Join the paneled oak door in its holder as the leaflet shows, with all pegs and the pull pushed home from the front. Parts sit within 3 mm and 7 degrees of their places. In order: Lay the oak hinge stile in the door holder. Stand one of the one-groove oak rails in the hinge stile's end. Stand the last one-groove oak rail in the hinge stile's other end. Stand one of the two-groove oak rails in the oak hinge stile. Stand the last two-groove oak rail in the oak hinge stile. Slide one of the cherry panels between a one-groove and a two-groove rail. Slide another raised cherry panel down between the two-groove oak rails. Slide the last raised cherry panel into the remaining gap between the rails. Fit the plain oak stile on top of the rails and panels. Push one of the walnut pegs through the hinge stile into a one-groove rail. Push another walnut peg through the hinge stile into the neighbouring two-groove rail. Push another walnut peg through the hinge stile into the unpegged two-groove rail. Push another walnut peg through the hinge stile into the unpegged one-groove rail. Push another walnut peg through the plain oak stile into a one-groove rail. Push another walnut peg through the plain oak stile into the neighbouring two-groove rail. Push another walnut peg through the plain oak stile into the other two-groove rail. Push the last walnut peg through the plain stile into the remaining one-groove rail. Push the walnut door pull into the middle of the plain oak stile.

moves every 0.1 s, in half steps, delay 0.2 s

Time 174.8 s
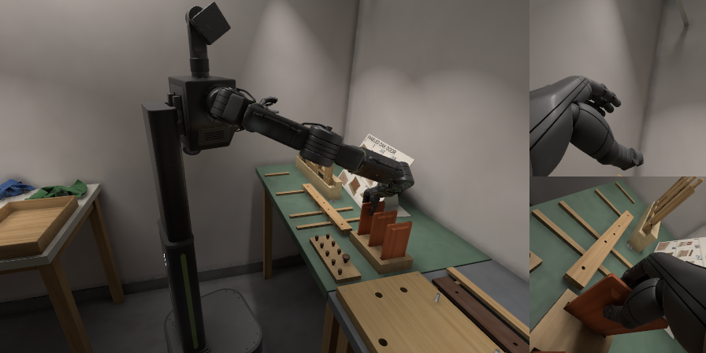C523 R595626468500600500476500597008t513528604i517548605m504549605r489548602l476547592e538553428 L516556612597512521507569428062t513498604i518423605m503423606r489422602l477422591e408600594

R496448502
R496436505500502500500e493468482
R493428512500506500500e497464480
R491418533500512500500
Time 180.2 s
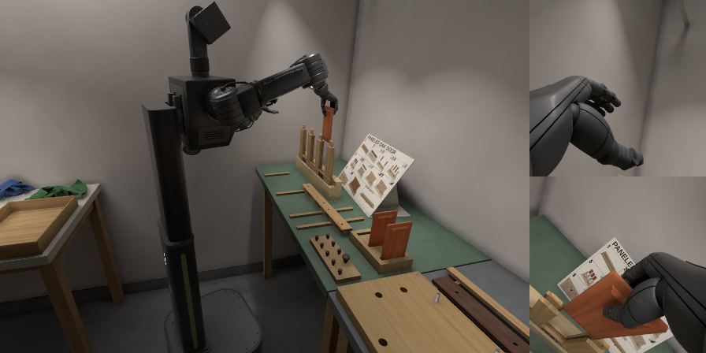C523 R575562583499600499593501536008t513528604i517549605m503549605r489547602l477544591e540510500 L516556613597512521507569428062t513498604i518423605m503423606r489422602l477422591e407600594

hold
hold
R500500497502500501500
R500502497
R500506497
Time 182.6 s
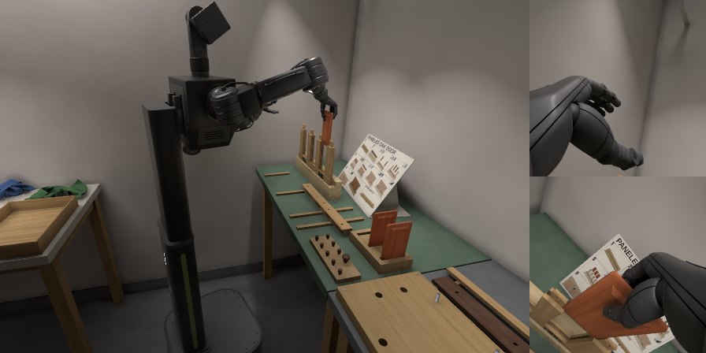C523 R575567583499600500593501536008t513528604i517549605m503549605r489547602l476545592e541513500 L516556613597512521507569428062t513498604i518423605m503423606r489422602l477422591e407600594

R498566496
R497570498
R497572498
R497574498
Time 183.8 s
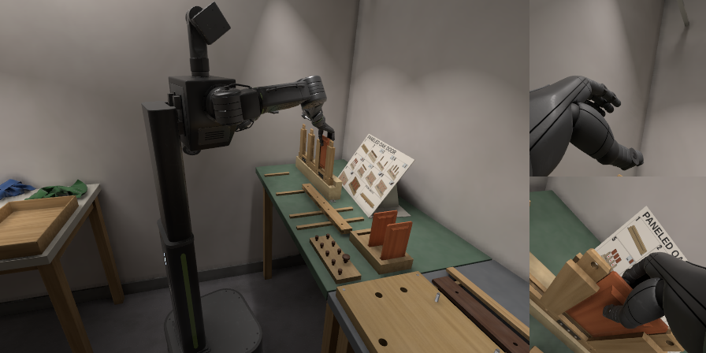C523 R575600583498600499593502536008t513528604i517549605m503549605r489547602l476545592e541529504 L516556613597512521507569428062t513498604i518423605m503423606r489422602l477422591e408600594

R498516496e502524501
R500510497e503526500
hold
hold
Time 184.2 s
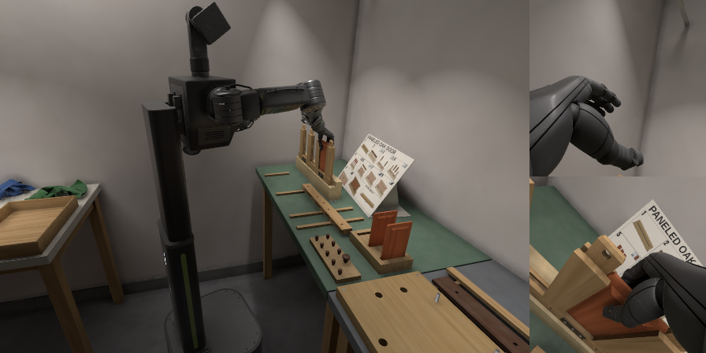C523 R575604583499600499593502536008t513528605i517549605m503549605r490548602l476544591e542532504 L516556613597512521507569428062t513498604i518423605m503423606r489422602l477422591e407600594

hold
hold
R500498497
hold
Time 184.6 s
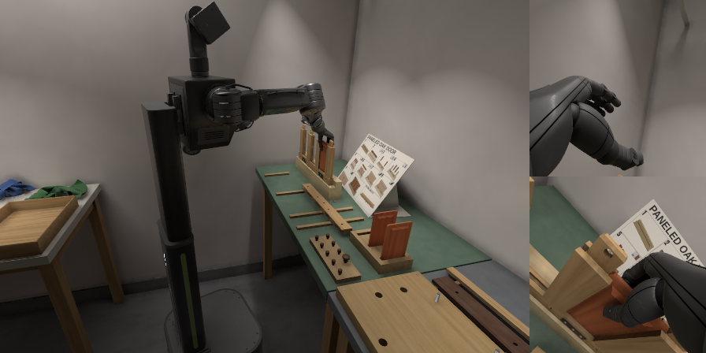C523 R575604584499600499593502536008t512528605i517549605m503548605r490548602l476544591e542533504 L516556613597512521507569428062t513498604i518423605m503423606r489422602l477422591e408600594

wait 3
Rt498516494r499501500l502498499
hold
Rr499499500
Rt499512496i500492497m500498499r500499500l501499500
Rt499503499i500498499m500499499l500499500
Rt500499500i500501500m500501500r501501500l500501500
Rt500499500i500502500m500502500r500502500l500502500
Rt500499500i500502500m500503500r500503500l500502500
Rt500498500i500502500m500503500r500504500l500503500
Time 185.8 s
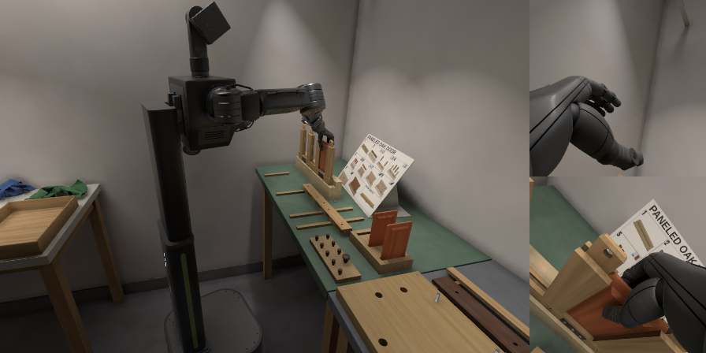C523 R575604583499600499593502536011t513526605i518550605m503549605r490548602l476545592e542533504 L516556613597512521507569428062t513498604i518423605m503423606r489422602l477422591e408600594

Rt500494500i500506500m500506500r500507500l500506500
Rt500491500i500509500m500509500r500509500l500515500
Rt500493500m500508500r500509500l500513500
Rl500510500
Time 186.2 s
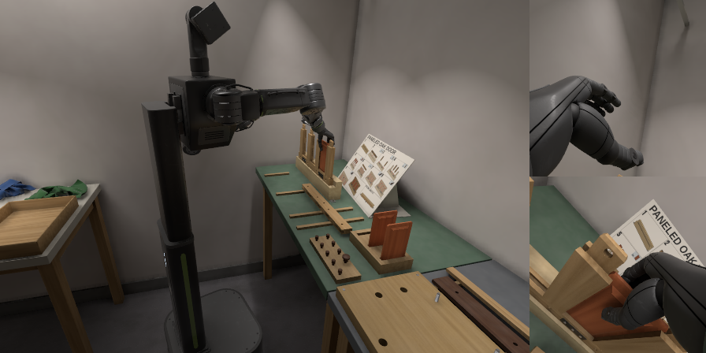C523 R575604584499600499593502536022t513521605i518556605m503556605r490555602l476552592e542533504 L516556613597512521507569428062t513498604i518423605m503423606r489422602l477422591e408600594

Rt500499499l501504500
hold
hold
hold
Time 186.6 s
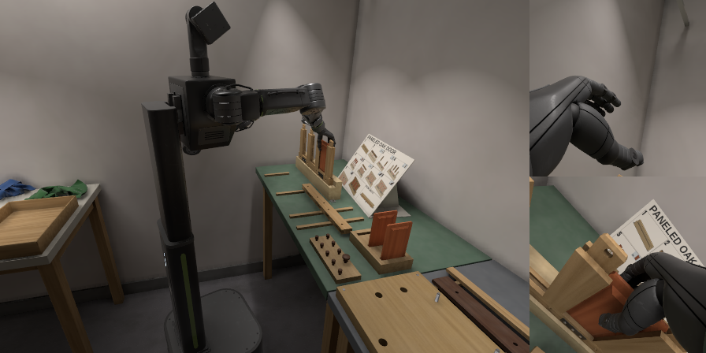C523 R575604584499600499593502536031t513518604i518561605m503561605r490561602l477562592e542533504 L516556613597512521507569428062t513498604i518423605m503423606r489422602l477422591e408600594

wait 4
R498496496
R498482496
R498466496
R498448496
R500436497
R500424497
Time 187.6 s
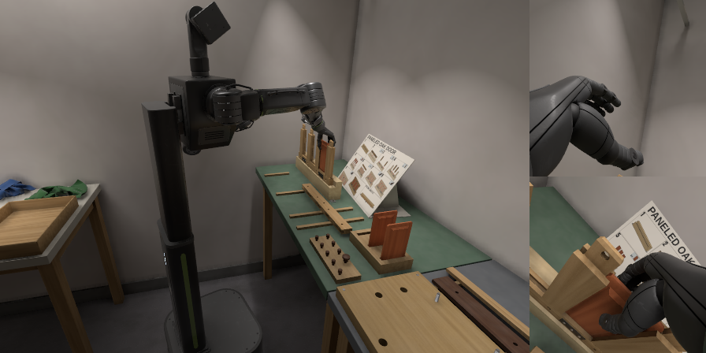C523 R575600583499600500593501536031t513518604i518561605m503561605r490561602l477562592e542531503 L516556613597512521507569428062t513498604i518423605m503423606r489422602l477422591e408600594

R500414497
R500398497e496446495
R500388497
R497400498
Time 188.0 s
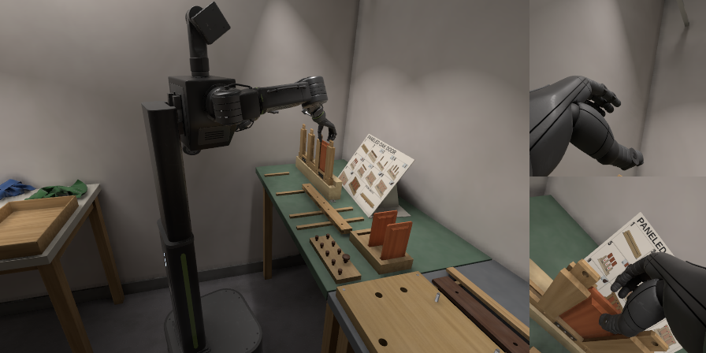C523 R575588583499600500593501536031t513518604i518561605m503561605r490561602l477562592e543524501 L516556613597512521507569428062t513498604i518423605m503423606r489422602l477422591e407600594

R497424498
R497456498
R500478497
hold
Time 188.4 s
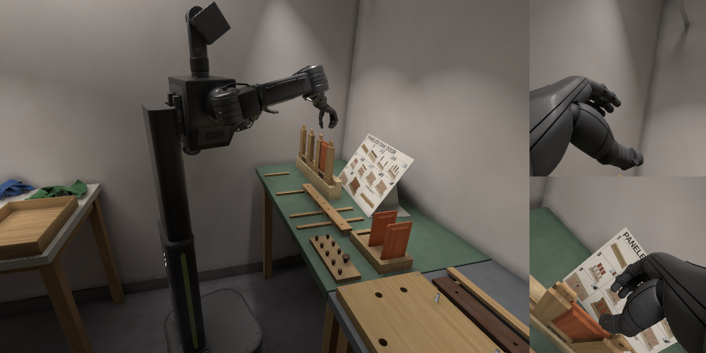C523 R575573584499600500593501536031t513518604i518561605m503561605r490561602l477562592e542517500 L516556613597512521507569428062t513498604i518423605m503423606r489422602l477422591e408600594

hold
hold
hold
B502496500
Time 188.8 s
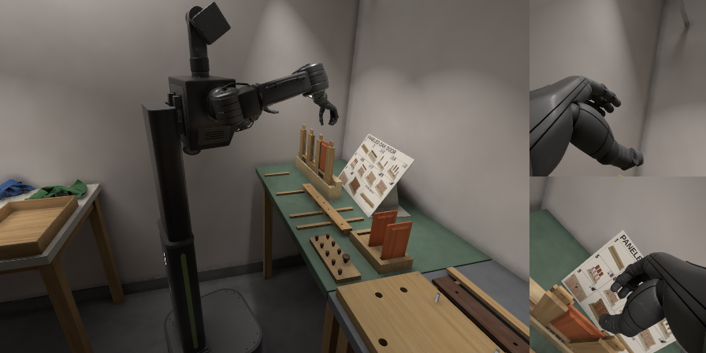C523 R575572584499600499593502536031t513518604i518561605m503561605r490561602l477562592e542517500 L516556613597512521507569428062t513498604i518423605m503423606r489422602l477422591e408600594

B508486499
B516473498
B524461498
B528453497
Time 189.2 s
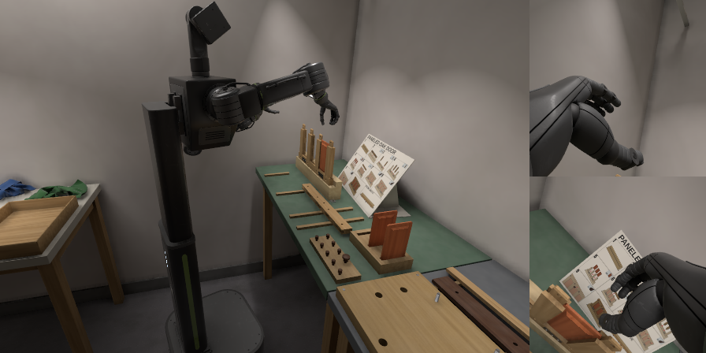C523 R579571581499600499593501536031t513518604i518561605m503561605r490561602l477562592e547517496 L520556610597511520507569428062t513498604i518423605m503423606r489422602l477422591e414600591

B530450497
B528452497
B525458498
B518469498
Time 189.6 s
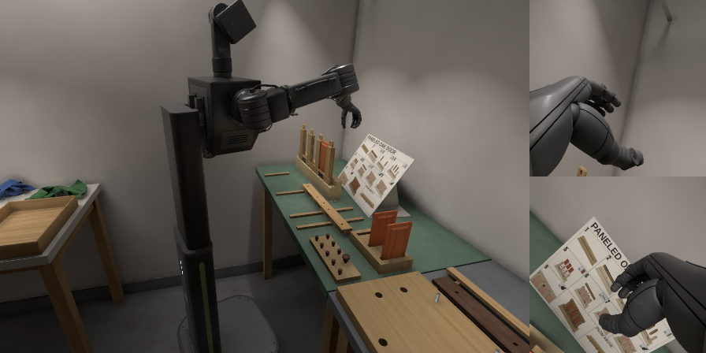C523 R604572566498600500594502535031t513518604i518561605m503561605r490561602l477562592e567517484 L545556596597512520506569428062t513498604i518423605m503423606r489422602l477422591e435600579

B510483499
hold
hold
hold
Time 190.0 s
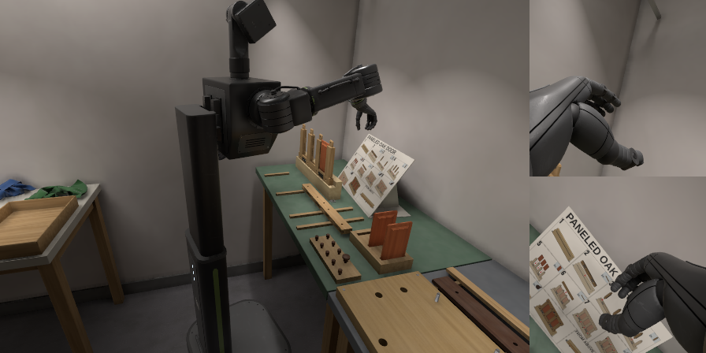C523 R612572560498600500594502535031t513518604i518561605m503561605r490561602l477562592e576517478 L553556590597512519506569428062t513498604i518423605m503423606r489422602l477422591e443600574

R500500497
hold
hold
hold
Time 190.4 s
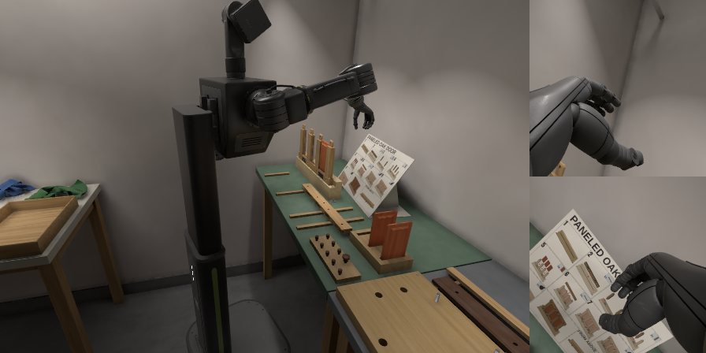C523 R610572562499600499594502535031t513518604i518561605m503561605r490561602l477562592e576517478 L551556592597512519506569428062t513498604i518423605m503423606r489422602l477422591e443600574

hold
hold
R496504479500492500500
R495512454500484500500
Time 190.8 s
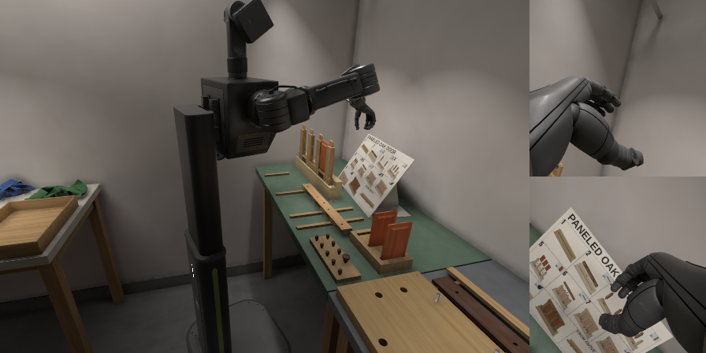C523 R610572561499600499594501535031t513518604i518561605m503561605r490561602l477562592e576517478 L551556591597512519506569428062t513498604i518423605m503423606r489422602l477422591e443600574

R493524415500470500500
R489532387500460500500
R485538369502452501500e533506348
R483540362502450501500
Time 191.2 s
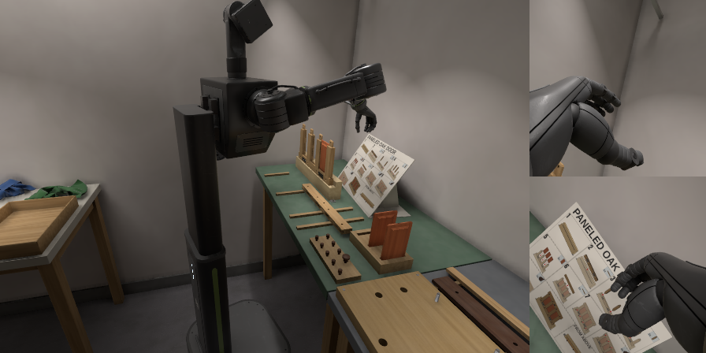C523 R610576549500600499587501550031t513518604i518561605m503561605r490561602l477562592e581517465 L552556592597512519506569428062t513498604i518423605m503423606r489422602l477422591e443600575

R481540361500448503500
R481540361499448502500
R481542361499448502500e485526349
R481542361500448500500e473526355
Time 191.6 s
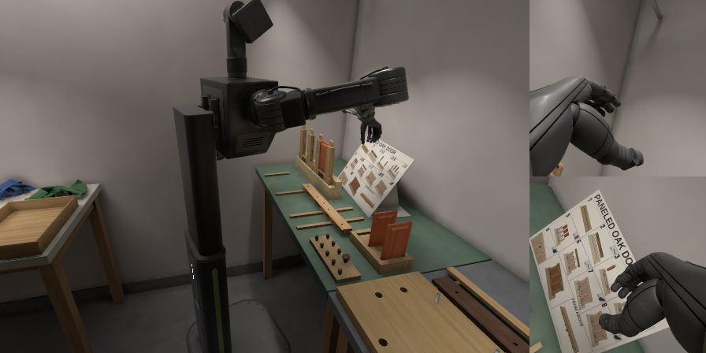C523 R607581529499600500571501570031t513518604i518561605m503561605r490561602l477562592e583519439 L552556591597512519506569428062t513498604i518423605m503423606r489422602l477422591e443600574

R481542361500448500500e463526363
R481540361500448500500
R483540362499448502500
R483542362499448502500
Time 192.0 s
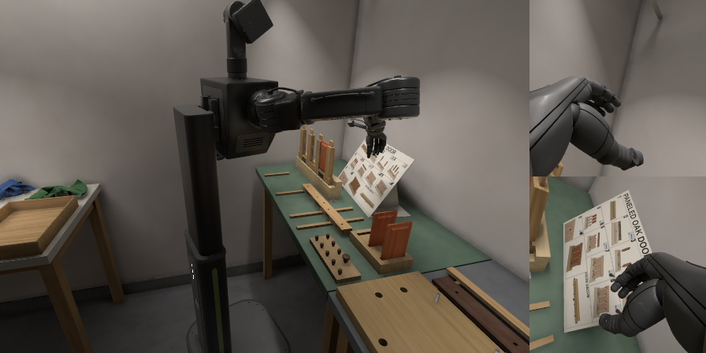C523 R605588507500600500548500588031t513518604i518561605m503561605r490561602l477562592e578524416 L552556591597512519506569428062t513498604i518423605m503423606r489422602l477422591e443600575

R483542362500448503500
R483542362502448501500
R483540362502448501500
R483540362500448500500
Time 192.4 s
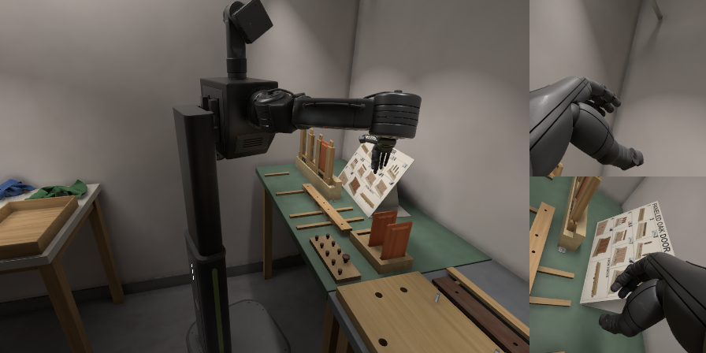C523 R603595484500600500521500598031t513518604i518561605m503561605r490561602l477562592e568530397 L552556591597512519506569428062t513498604i518423605m503423606r489422602l477422591e443600575

R483540362500448500500
R483542368500450500500
R486546388500456500500
R489552414499466502500
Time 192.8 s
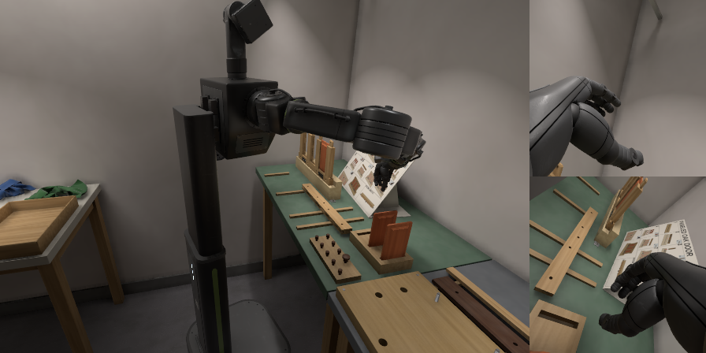C523 R600603460501600500489500599031t513518604i518561605m503561605r490561602l477562592e558535387 L552556591597512519506569428062t513498604i518423605m503423606r489422602l477422591e443600575

R492548447499478502500
R495542474
R496526492
hold
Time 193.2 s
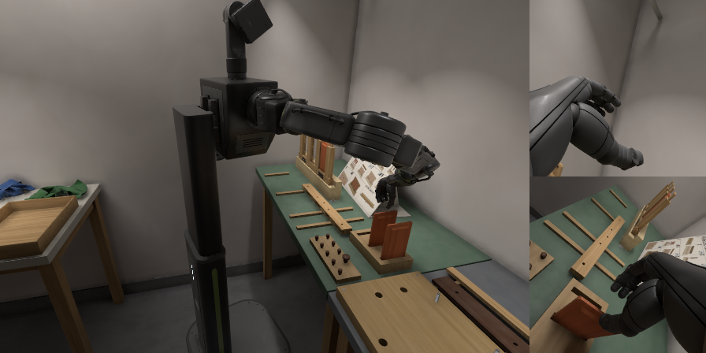C523 R599610451500600501477499597031t513518604i518561605m503561605r490561602l477562592e556537385 L552556591597512519506569428062t513498604i518423605m503423606r489422602l477422591e443600575

hold
hold
hold
hold
hold
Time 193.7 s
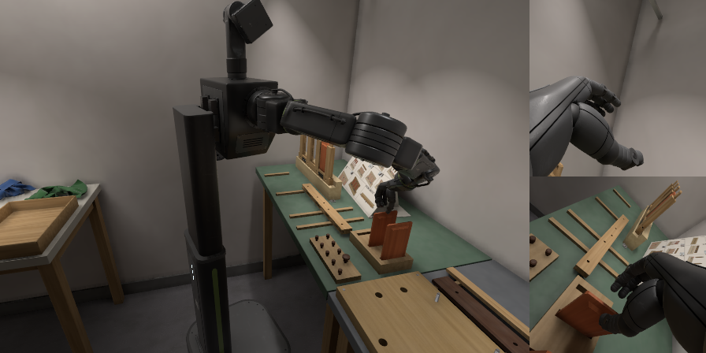C523 R599612451500600500476500597031t513518604i518561605m503561605r490561602l477562592e556537386 L552556591597512519506569428062t513498604i518423605m503423606r489422602l477422591e443600575

hold
R498498503
R496498505
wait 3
R499504502
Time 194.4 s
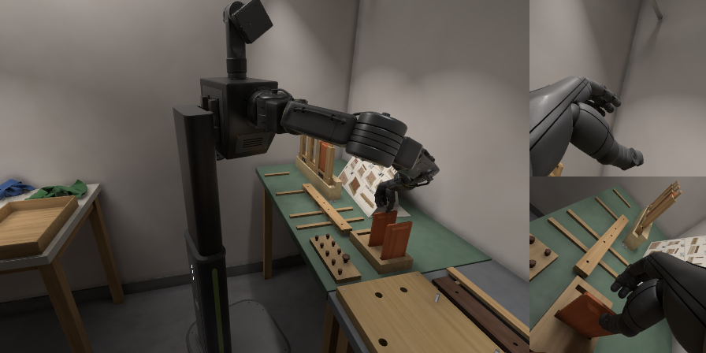C523 R599612451500600500476500597031t513518604i518561605m503561605r490561602l477562592e556537386 L552556591597512519506569428062t513498604i518423605m503423606r489422602l477422591e443600575

R499512502
R500524500
R498534499e514500511
R498540499e515502514
R497540500e516502515
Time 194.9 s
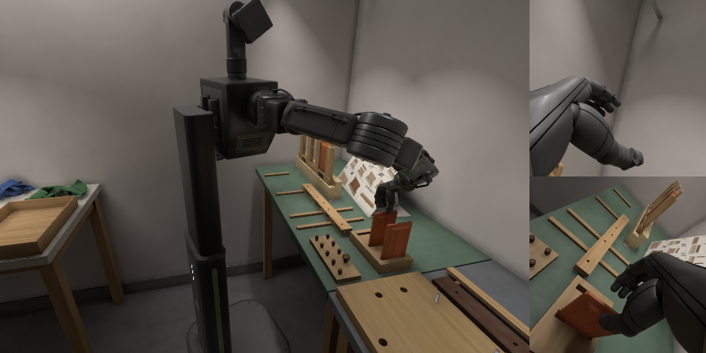C523 R599614451500600500476500597031t513518604i518561605m503561605r490561602l477562592e558537387 L552556591597512519506569428062t513498604i518423605m503423606r489422602l477422591e443600575

R497542500e516506515
R497542500e516506515
R497536500e512510514
R498526499
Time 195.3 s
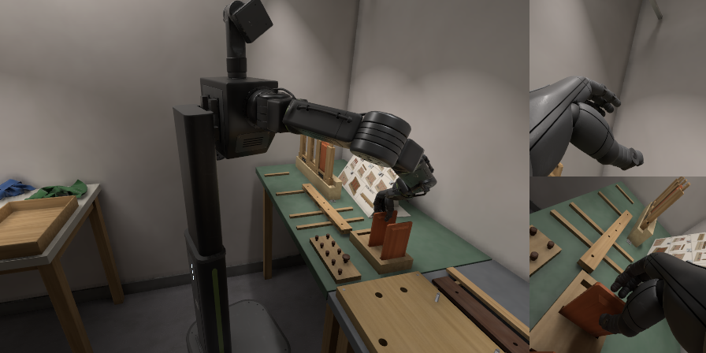C523 R599623451499600500476500597031t513518604i518561605m503561605r490561602l477562592e561538390 L552556591597512519506569428062t513498604i518423605m503423606r489422602l477422591e443600575

R497514500
hold
hold
Rt500502500i500497500m500497500r500498500l500498500
